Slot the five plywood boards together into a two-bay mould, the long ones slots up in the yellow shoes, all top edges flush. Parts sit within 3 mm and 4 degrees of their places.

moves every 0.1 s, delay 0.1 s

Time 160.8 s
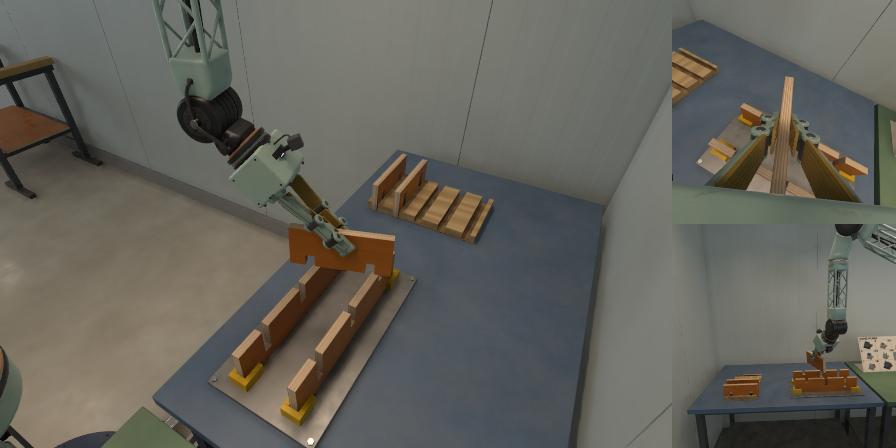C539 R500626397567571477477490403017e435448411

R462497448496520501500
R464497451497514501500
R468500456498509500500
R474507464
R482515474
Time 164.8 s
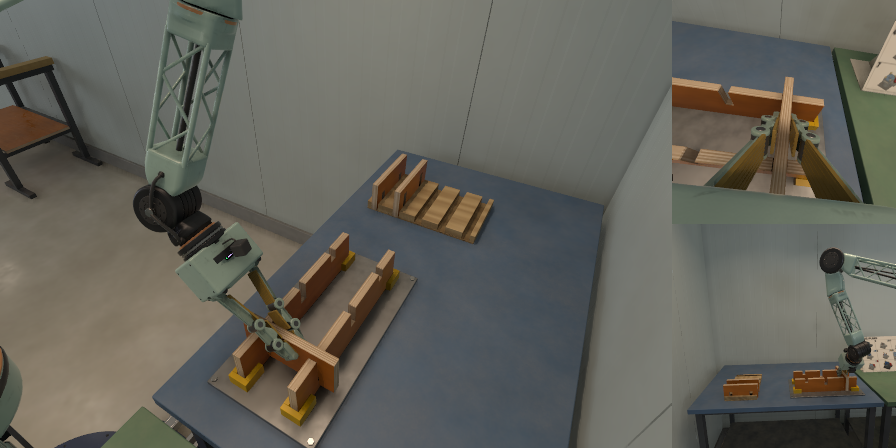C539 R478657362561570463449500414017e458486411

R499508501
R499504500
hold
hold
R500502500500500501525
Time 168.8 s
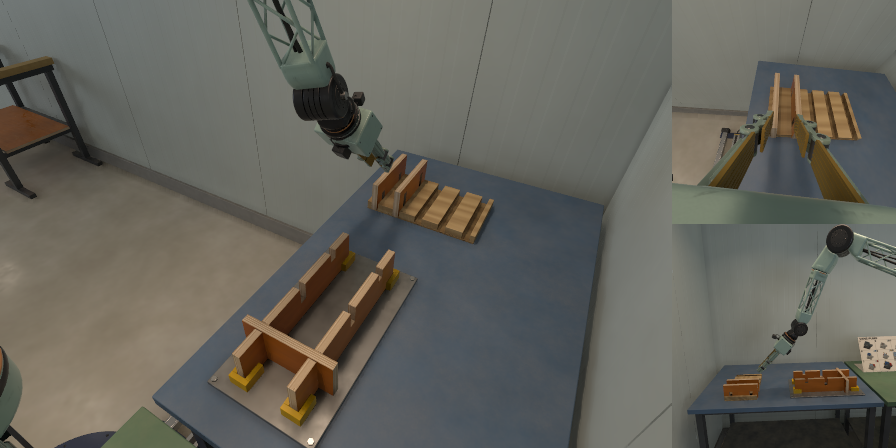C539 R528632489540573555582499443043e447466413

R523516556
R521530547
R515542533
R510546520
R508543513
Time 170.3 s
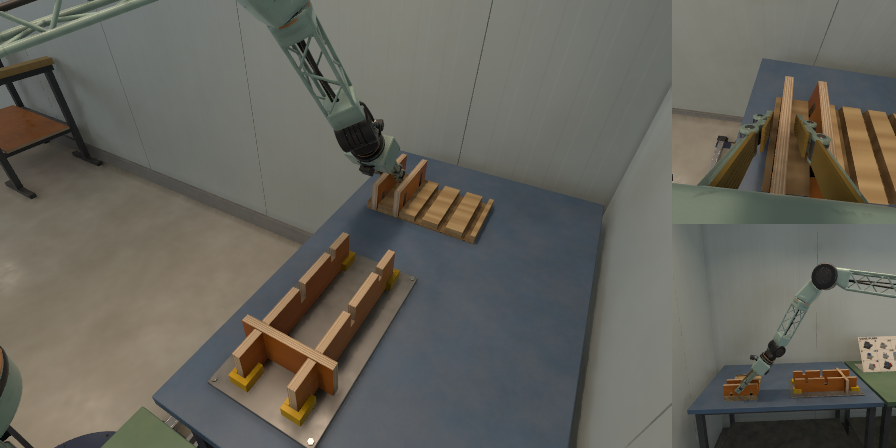C539 R541661519536572559585500448043e454505428

hold
hold
hold
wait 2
R500497500
R500491500
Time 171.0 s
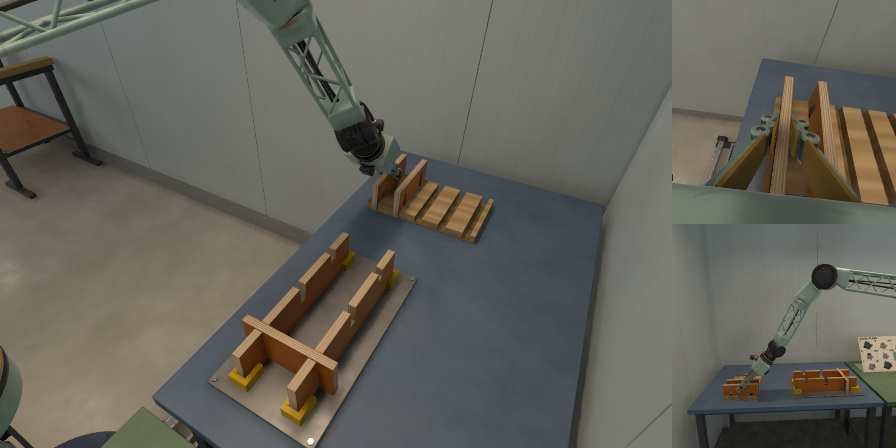C539 R541661519536572559586500448017e454505428

R499479499
R498466498
R494456492
R489453483
R487456478
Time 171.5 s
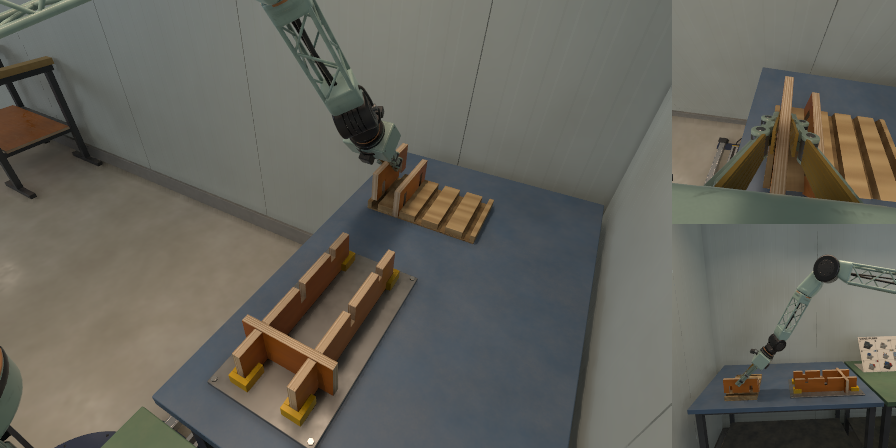C539 R540649517537572559585499448017e452494427

R487462479
R489474484
R492484490
R496492495
R498498498
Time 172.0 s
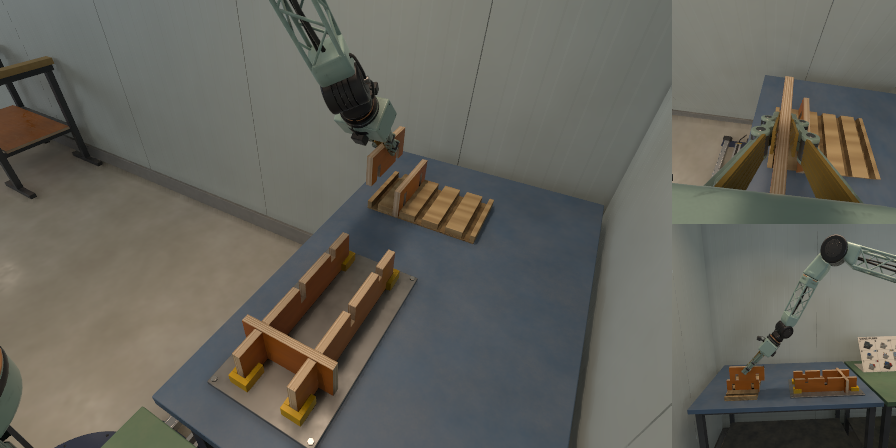C539 R535632508537572559585499448017e448475420

hold
hold
R498499495
R495498488
R491497476501502500500
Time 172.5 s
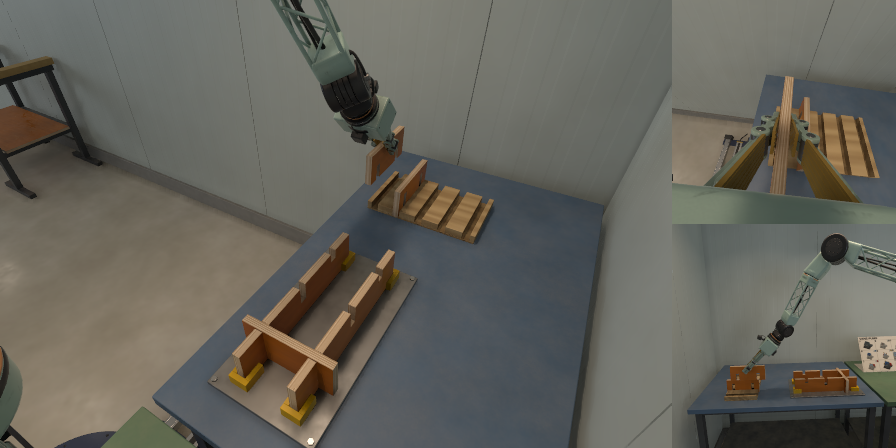C539 R534632507536572559585500448017e447474419

R488497467500505501500
R485498460500509502500
R483498458500512502500
R483498458500515502500
R485498460500517502500
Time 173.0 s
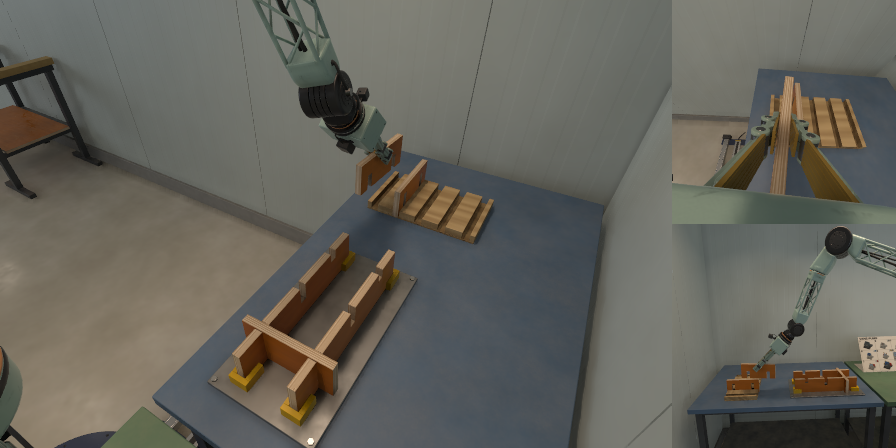C539 R528630491542571556579501438017e446465414

R485498461499519502500
R484498458499521502500
R483497454500524502500
R482497449500526502500
R480498444500528502500
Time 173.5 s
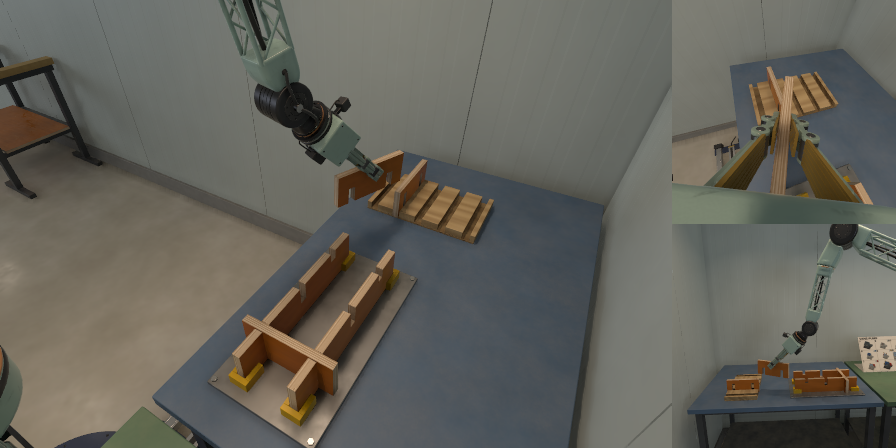C539 R520629469557571541554506416017e441456413

R479497442500529501500
R479497441500530501500
R479498442500530501500
R479497442499531500500
R479497442499531500500
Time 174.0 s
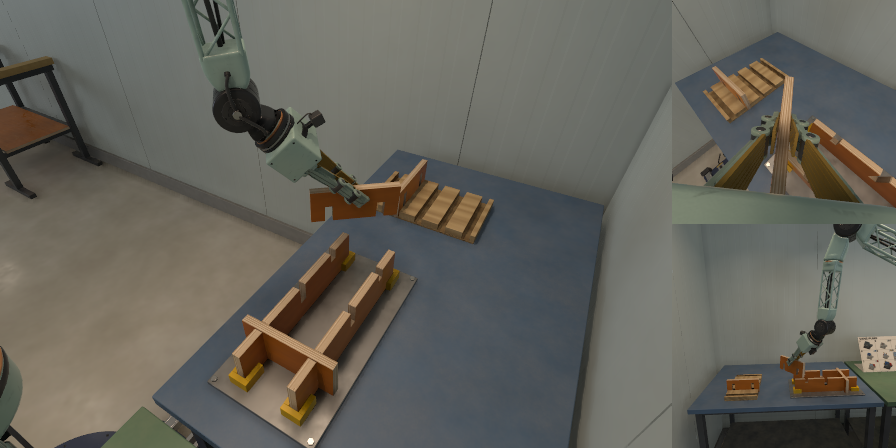C539 R510627439568572514509511401017e435450414

R478497442500531500500
R478497441500529499500
R477497441500527499500
R478497443499521499500
R480498447499514500500
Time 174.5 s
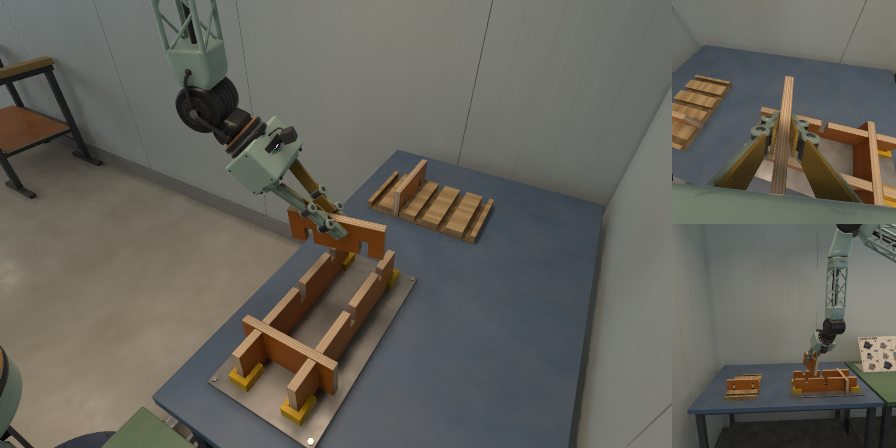C539 R499625409568572483462515409017e431447415

R484503456499508500500
R488511465
R493520479
R497524491
R499519499
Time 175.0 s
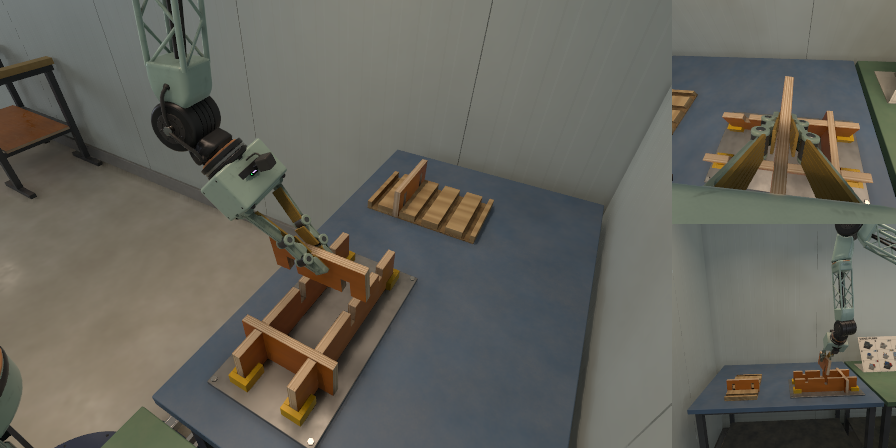C539 R491629388565572475451515414017e437450410

R500510501
R499502500
hold
hold
hold
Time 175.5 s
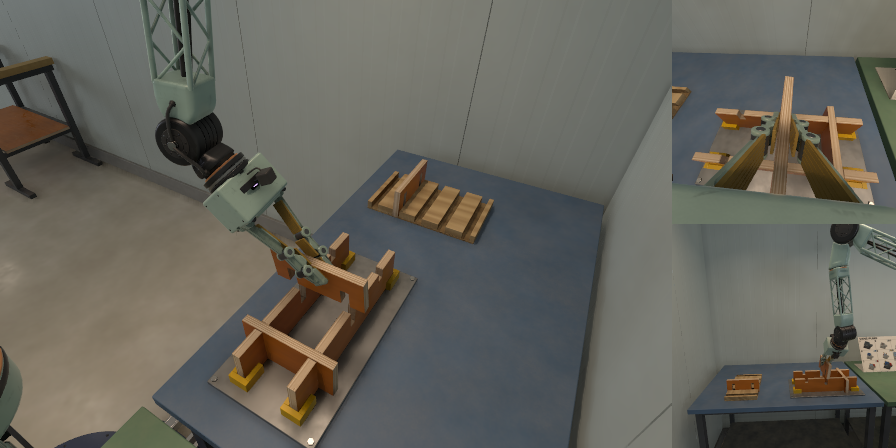C539 R491634388565571474450514415017e440456413

R500503501500501500500
R500507501500502500500
R501509501
R500509501
R500507500
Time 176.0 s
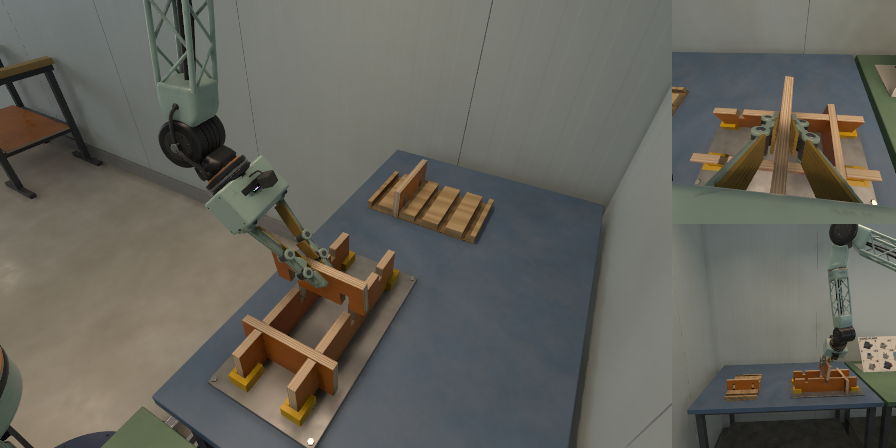C539 R491636388564571472448514416017e441458414

R499505500
R498502497
R498503496498500501500
R500504498496500503500
R502505502494500504500
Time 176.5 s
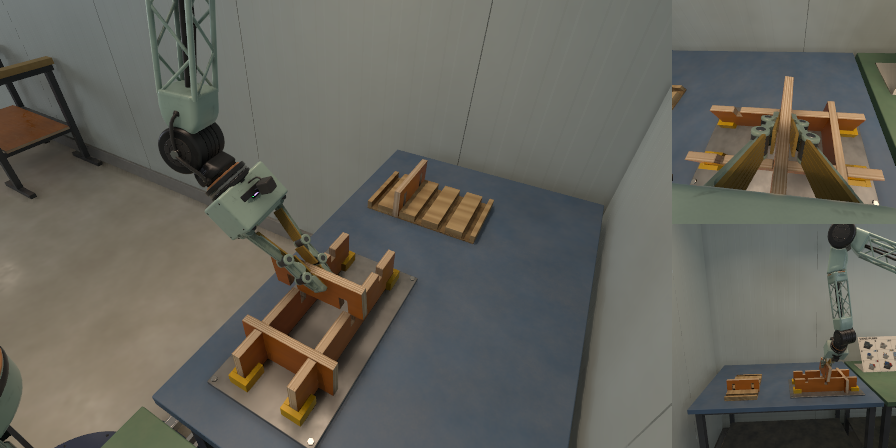C539 R491639387564571472449513415017e442461415

R503507505492500505500
R503511506492499504500
R502516505495499502500
R501519502
R501517501
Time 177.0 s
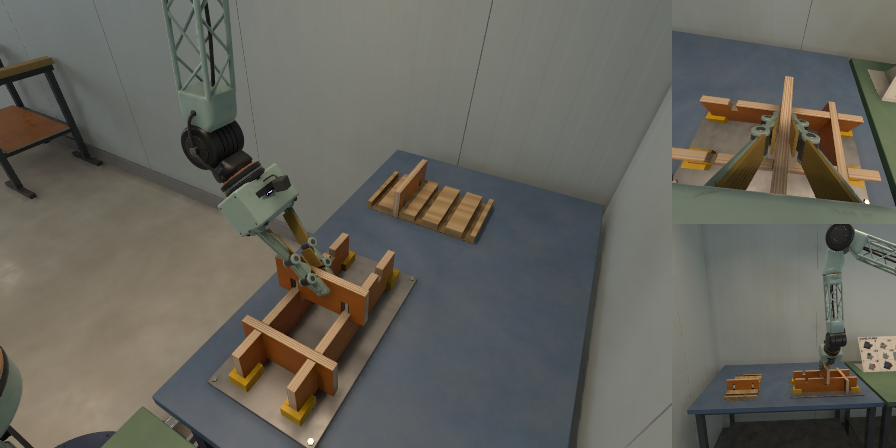C539 R492644389559572463448499415017e442465420

R501512500
R502506500
R503503499
R505503498
R505504497
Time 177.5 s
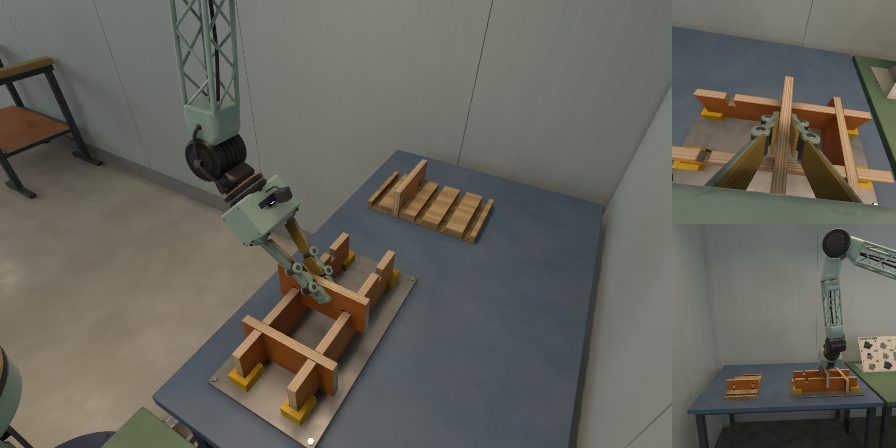C539 R493649389559572463448499415017e444471421

R503506499
R499508500
R498511501
R498515501
R499516501
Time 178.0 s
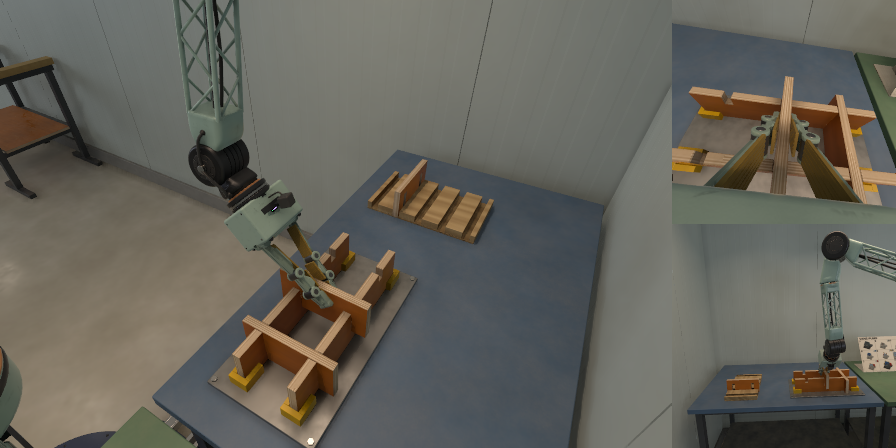C539 R493653389559572464448500415017e446474421

R499515501
R500514501
R500510500
R499505500
hold
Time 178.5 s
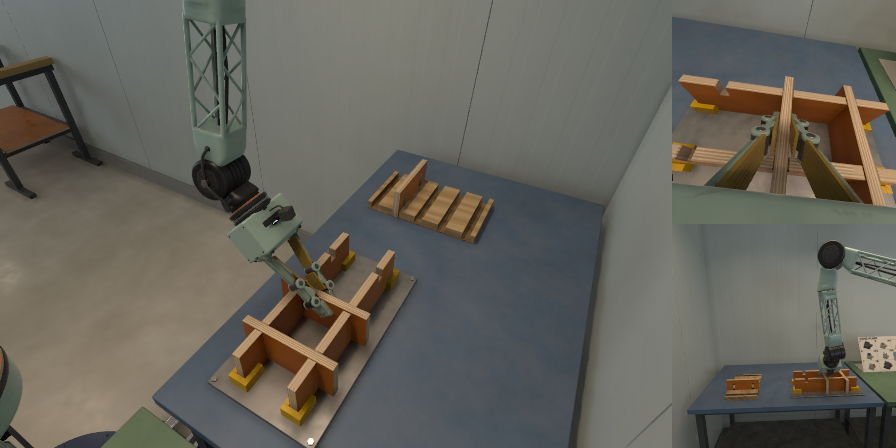C539 R493660389560571463448500415017e449482424

hold
R500502500500500501525
hold
hold
hold
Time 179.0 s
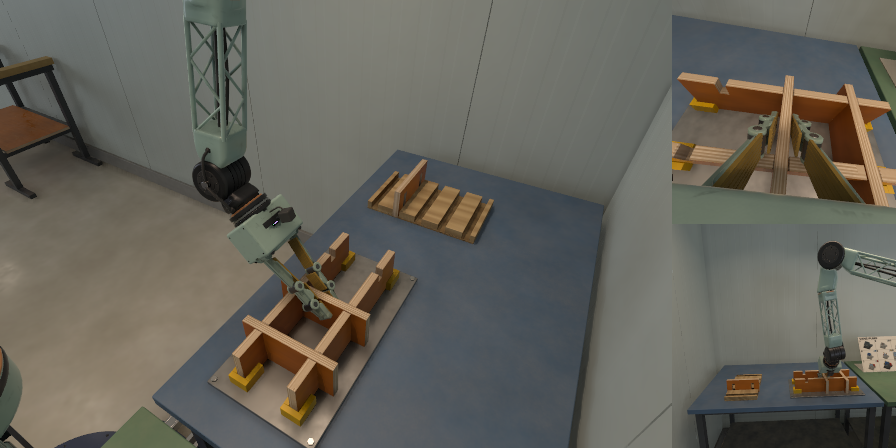C539 R493661389559572463448499415032e449482424

hold
hold
R500499500
R500494500
R500488500
R499476500
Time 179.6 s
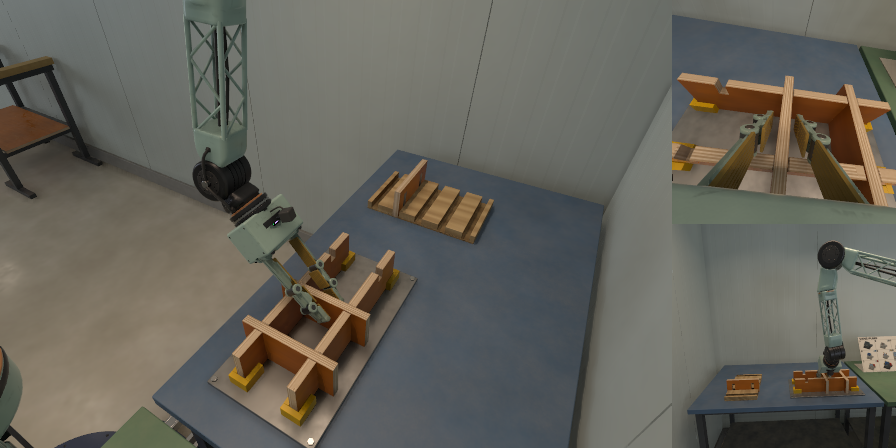C539 R493660389559572464448499415043e449481424

R500465500
R502452502
R504447507500499501500
R512454523500495500500
R521467540500490500500
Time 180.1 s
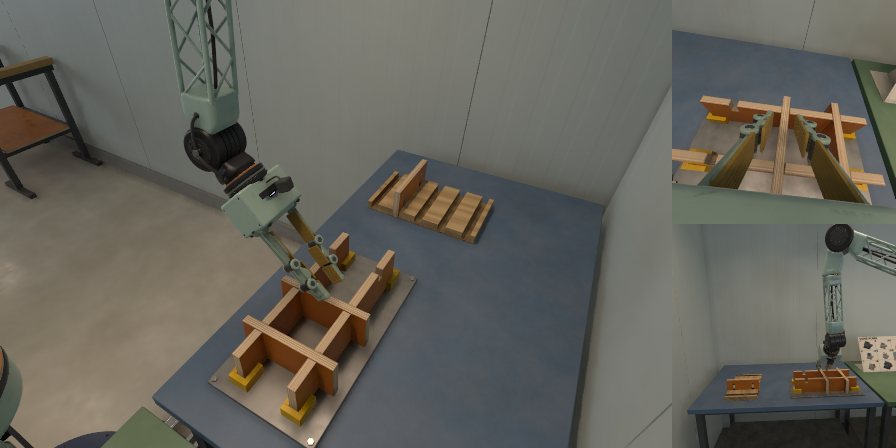C539 R494641390559572465449500414043e441462418

R528484551499483500500
R530494555499477500500
R529499556501473499500
R529501556502471499500
R528500555502471499500
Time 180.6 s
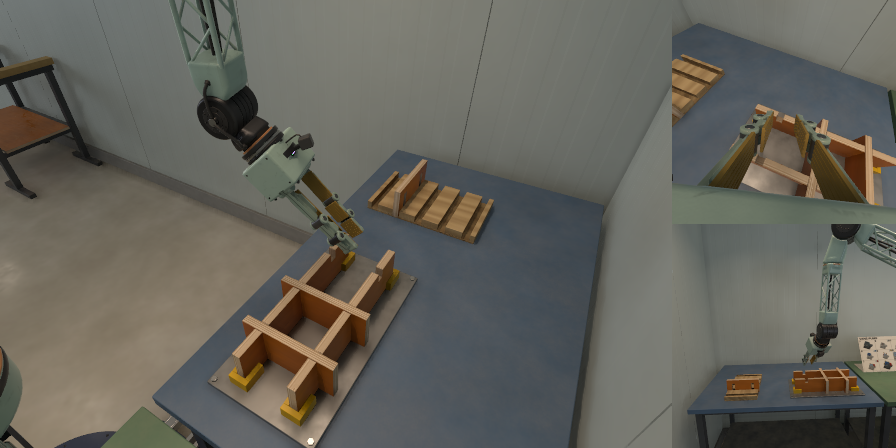C539 R507632414567572483477498403043e435454418

R529500555502470499500
R529500556502469500500
R528501554503470500500
R527500553504471500500
R526500551504471500500
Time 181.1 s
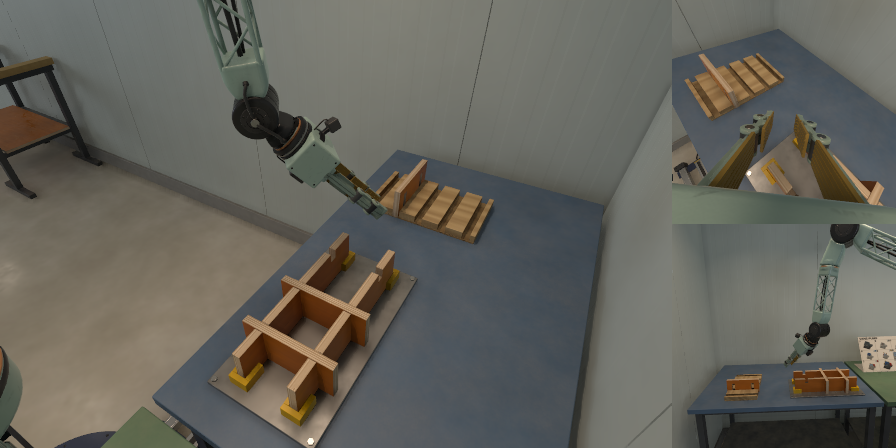C539 R521632443568572515525497403043e440456414

R524500545503473500500
R521501541503475501500
R519501538503477501500
R518500535503479500500
R517500533503481500500
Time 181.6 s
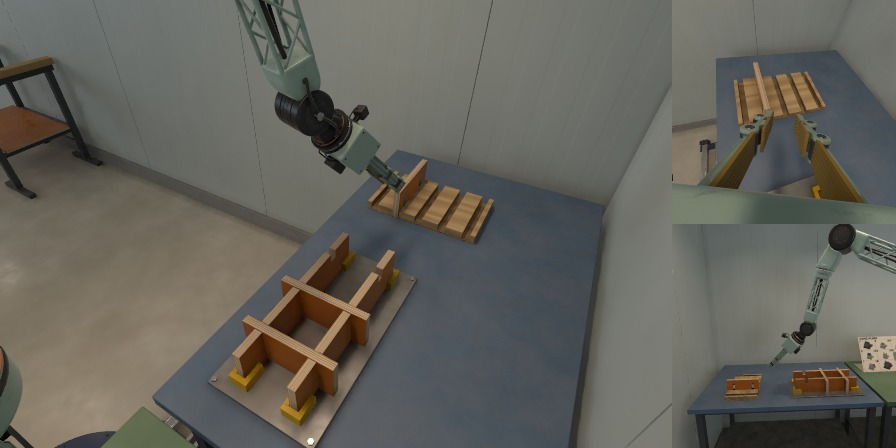C539 R533632466555572542563498422043e447461408

R517501533502483500500
R518501533502484501500
R520501539502486500500
R523502545502488500500
R525509550502492500500
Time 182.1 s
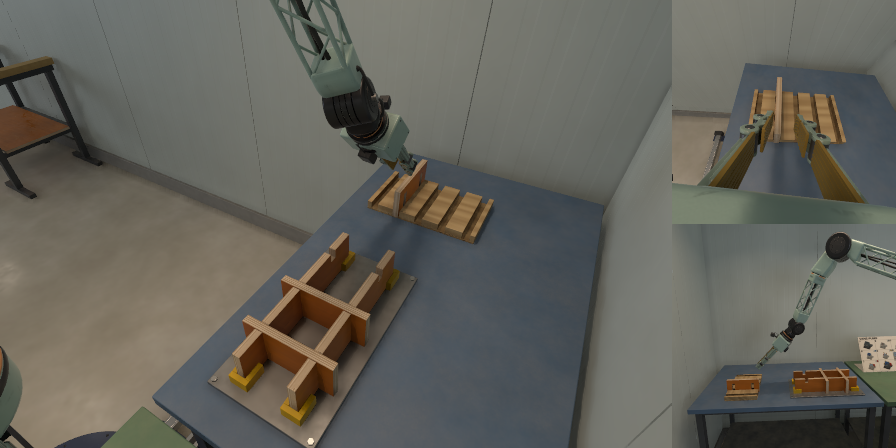C539 R543631484540572556582499442043e453470407

R526520550
R522533542
R516543530
R511545519
R508543513
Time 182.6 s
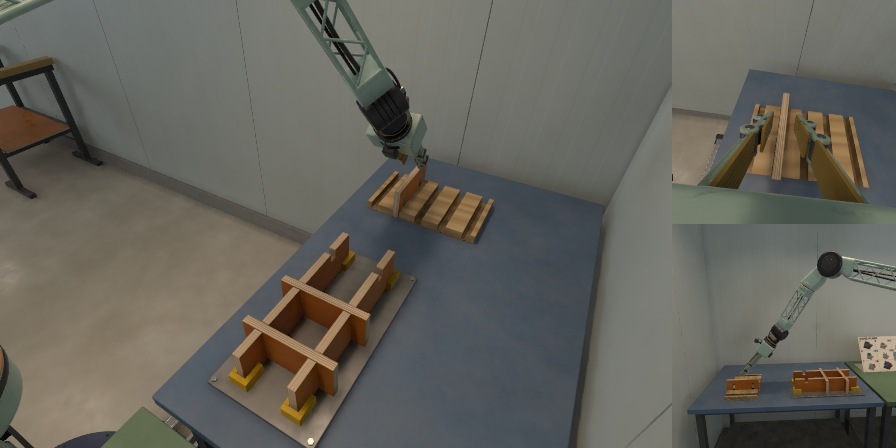C539 R554643506535573559586500449043e458492416

R504536508
R502532504
R502522502
R501513501
R501504501
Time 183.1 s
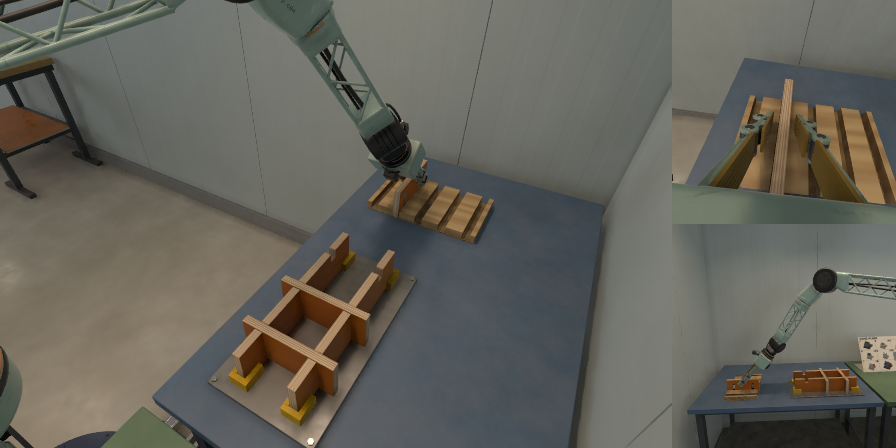C539 R556660509536572560586500449043e461509419

R499502500
hold
hold
R500500500500500500466
hold
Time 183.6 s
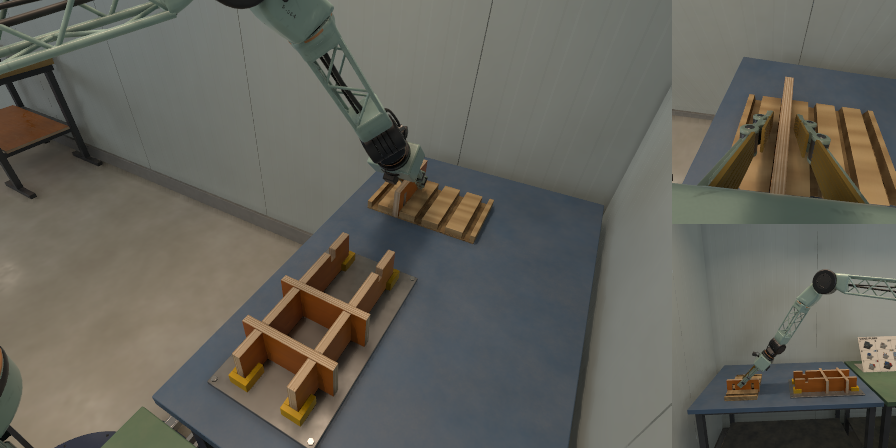C539 R556661510536571560586500448043e461510420

hold
hold
hold
hold
hold
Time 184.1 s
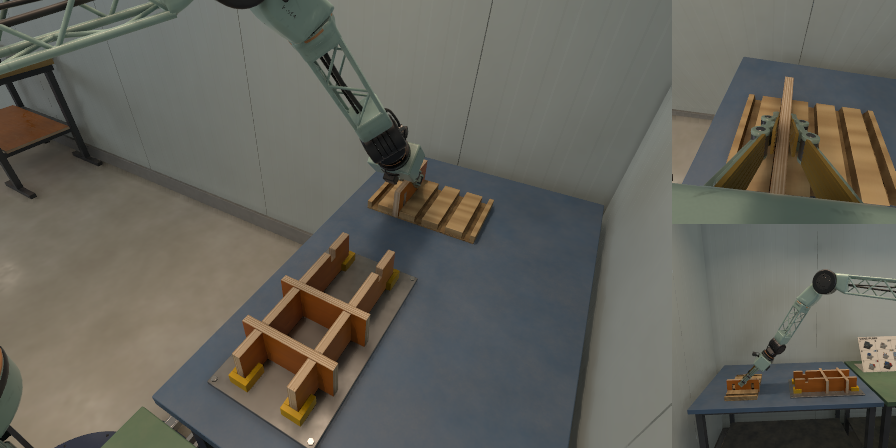C539 R556661510536571560586500448017e461510420

R500496500
R500490500
R500478499
R498465497
R494456490
R488452483
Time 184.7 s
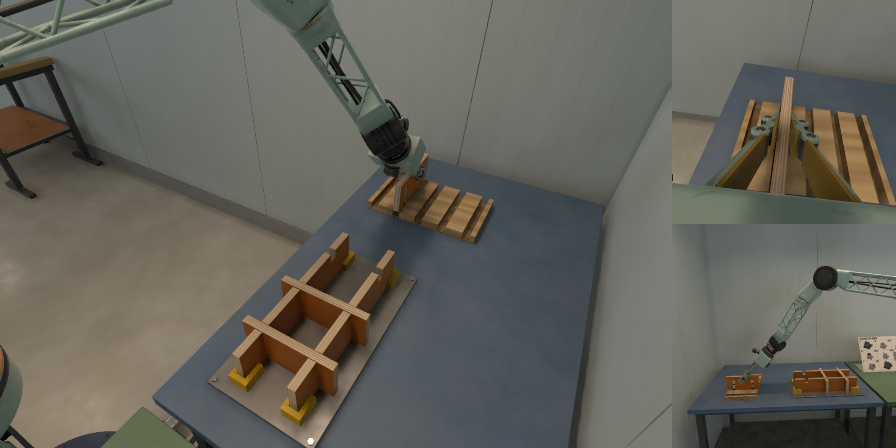C539 R556653509537570561585500448017e460503419

R486457479
R486463480
R489475485
R493484490
R496492495
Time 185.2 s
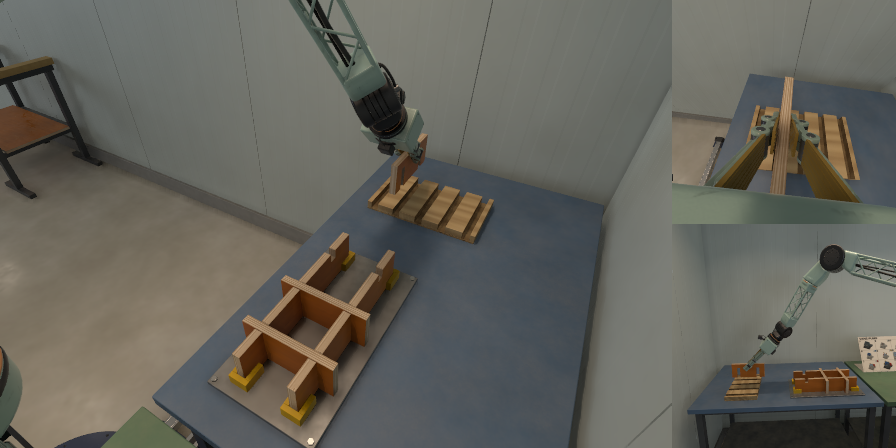C539 R551633500537571560585499448017e456481412

hold
R500499499
hold
hold
hold
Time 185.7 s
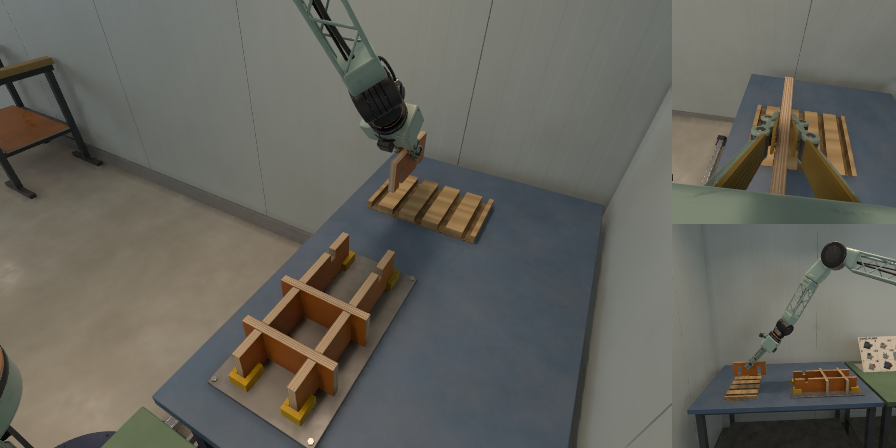C539 R550631499536571560586500448017e455479411

R497499496
R494499489500501500500
R489497479500504500500
R485497472500507501500
R484497470500511502500
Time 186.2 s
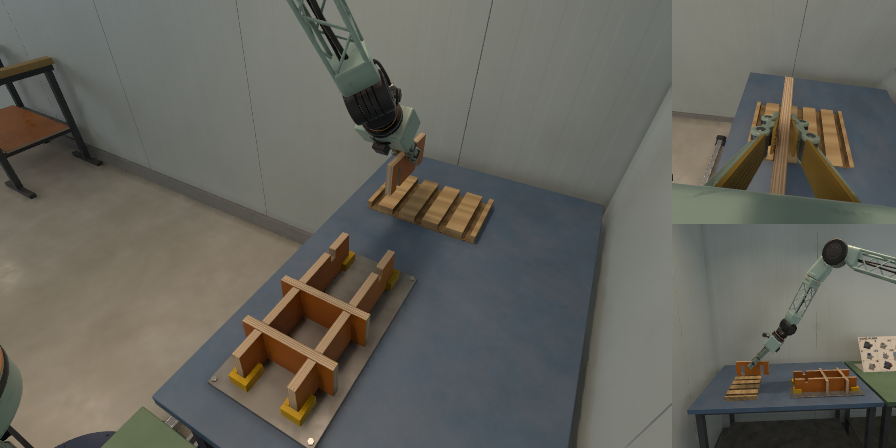C539 R547631493539571559584500445017e454476410

R485498472500513502500
R486499476499514502500
R486499478499515502500
R487498477499517502500
R487499475500518502500
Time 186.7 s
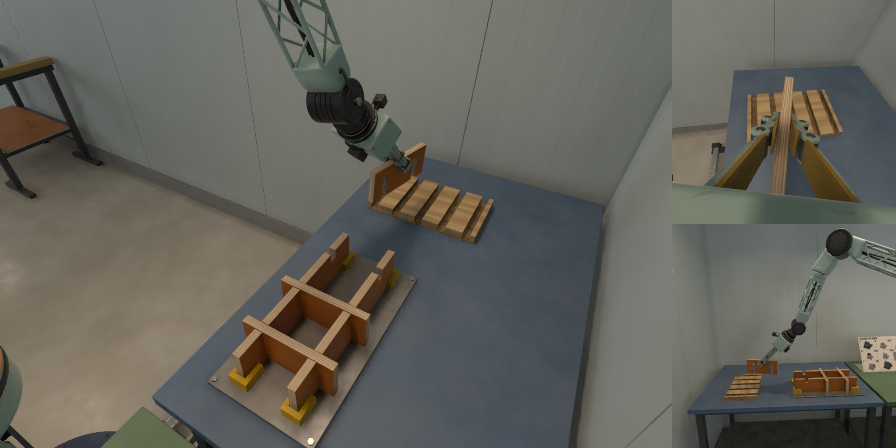C539 R540629479550571550568503427017e450466409

R487498474500519501500
R486498473500521501500
R484498472500522501500
R484497469500524501500
R483497466500525501500
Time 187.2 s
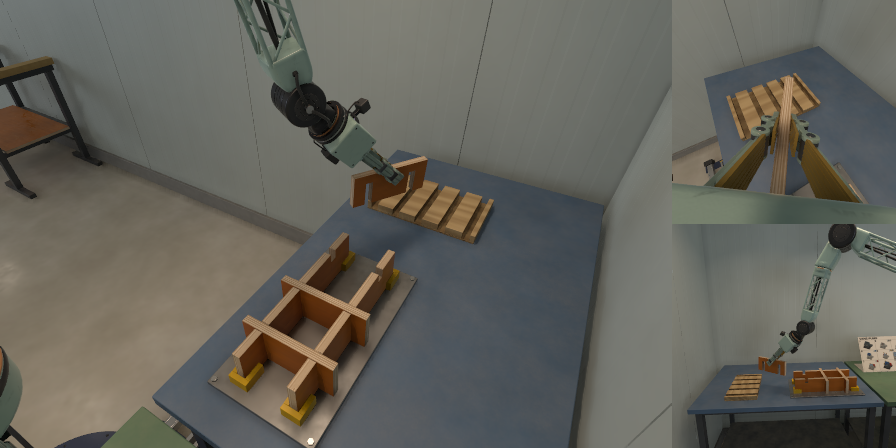C539 R533628465563571533539507408017e443460413

R481497463500527501500
R480497462500529500500
R479497461500530500500
R479497461500530500500
R479497460500530500500
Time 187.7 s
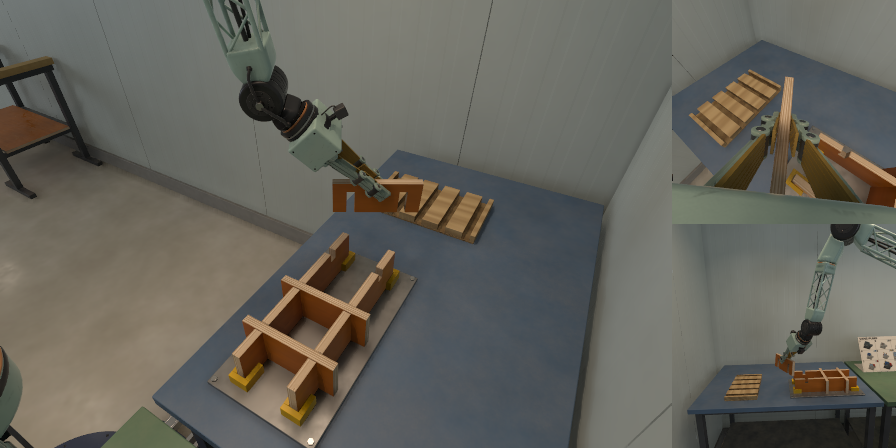C539 R523627445570571504494511401017e435455419

R478497459500530500500
R476496458500527499500
R476496455500523499500
R478501458499515499500
R481508464499508500500
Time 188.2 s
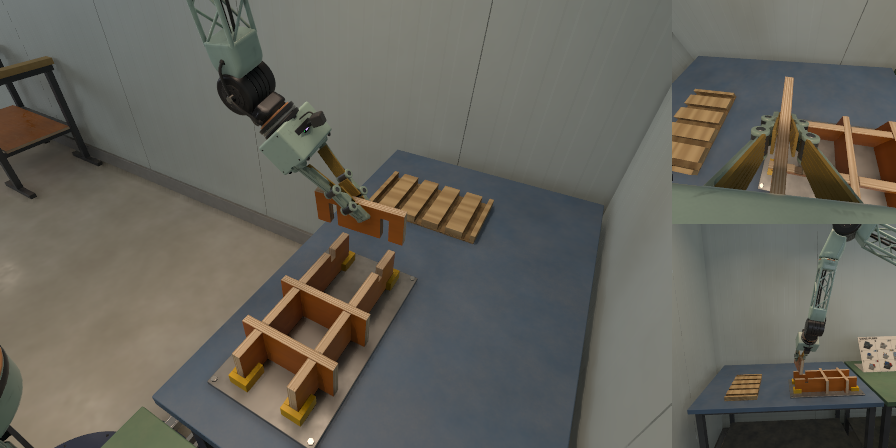C539 R511625423566571476453515413017e430452423

R488517477
R495523489
R499521498
R500512501
R499503500
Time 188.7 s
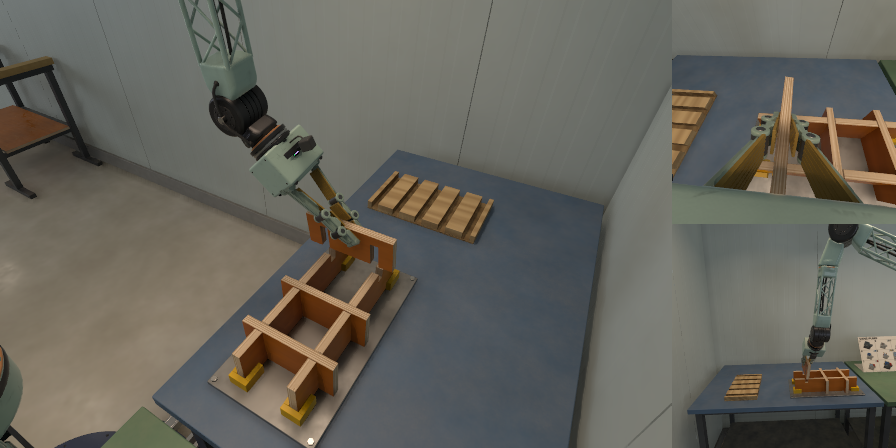C539 R507634415565570472449513415017e434458424

R499501500
hold
hold
hold
R501503500
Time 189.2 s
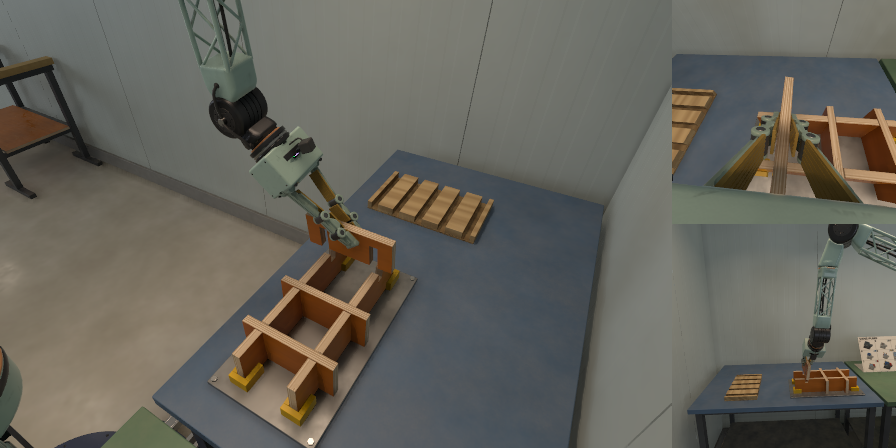C539 R507634415565570472449514415017e434459424

R501506500
R501508500
R500508501
R500507501
R500505500
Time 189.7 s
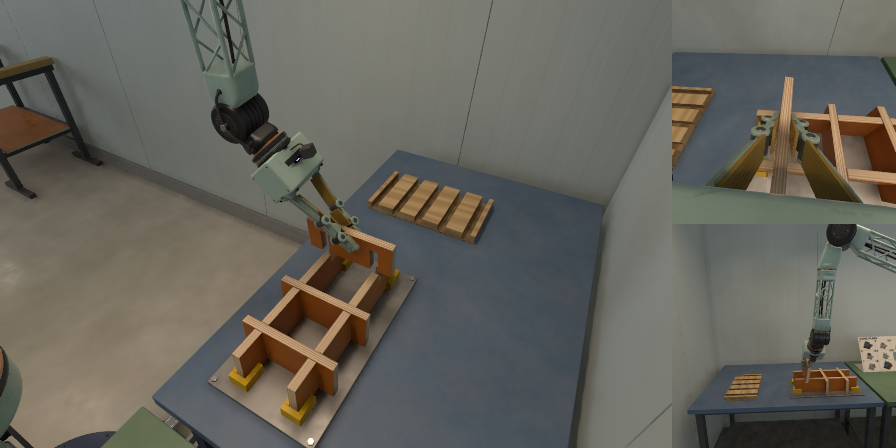C539 R507638415565570472449513415017e435462425

R498503497
R497503495499500501500
R499505498496500503500
R502505502493501504500
R503507505491500505500
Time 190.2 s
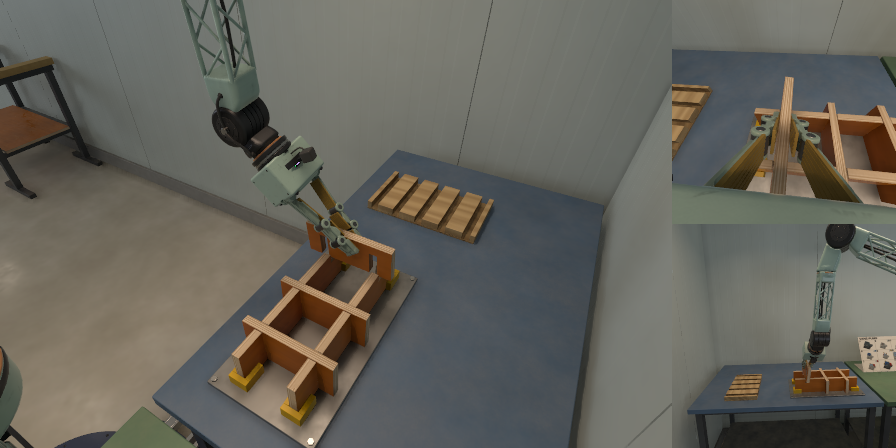C539 R507639414564571470448510415018e436463426

R504509506492499504500
R503510504496499502500
R502510502
R502506500
R504503499
